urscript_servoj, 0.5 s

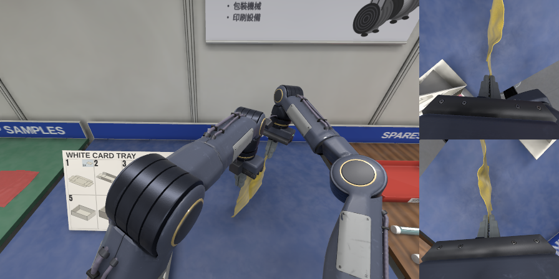R joints 11 58 49 36 -50 108 -123, 609 -222 1023, -15 14 -98, 67 74 0, 2. L joints -58 52 -33 65 9 80 -11, 469 -96 1029, 0 0 -100, -67 -75 1, 1. Torso joints 484. Base. Camera 61 -1 1511, 80 0 -61, 0 -100 0
servoj([0.1994, 1.0106, 0.8628, 0.6257, -0.8727, 1.8777, -2.1508]) # right
rq_move(251) # right
servoj([-1.0062, 0.9041, -0.5789, 1.1362, 0.1600, 1.3928, -0.1949]) # left
rq_move(252) # left
set_torso([0.484])
set_base([0.000, 0.000, 0.0000])

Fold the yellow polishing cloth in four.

servoj([0.2722, 0.9949, 0.9191, 0.7240, -0.8895, 1.8432, -2.1220]) # right
rq_move(255) # right
servoj([-1.0251, 0.9145, -0.5731, 1.1661, 0.1661, 1.3591, -0.1753]) # left
rq_move(255) # left
set_torso([0.483])
set_base([0.000, 0.000, -0.0003])
